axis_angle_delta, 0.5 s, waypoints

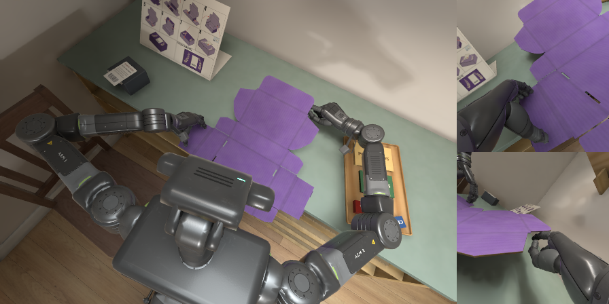R 664 -191 873, 26 54 -80, 33 73 60, 0, tips 33 78 95, 29 110 122, 6 40 64, -10 37 59, -22 37 54. L 426 213 820, -3 -17 -99, -96 27 -2, 92, tips 15 7 124, 22 -100 125, 4 -100 126, -13 -101 121, -28 -98 105. Base. Camera 75 -34 1602, 39 11 -91, 38 -92 5

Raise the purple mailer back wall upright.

right position: -0.1 0.0 0.0; thumb: 0.0 0.0 0.0; index: -0.1 0.0 0.0; middle: 0.0 0.0 0.0; ring: 0.0 0.0 0.0; little: 0.0 0.0 0.1
left position: 0.1 0.0 -1.7; rotation: 0.68 -0.08 -0.73 0.2; gripper: 9.3; thumb: 0.0 0.0 0.1; index: 0.0 0.0 0.0; middle: 0.0 0.0 0.0; ring: 0.0 0.0 0.0; little: 0.0 -0.1 -0.1
base: 0.0 0.0 0.0
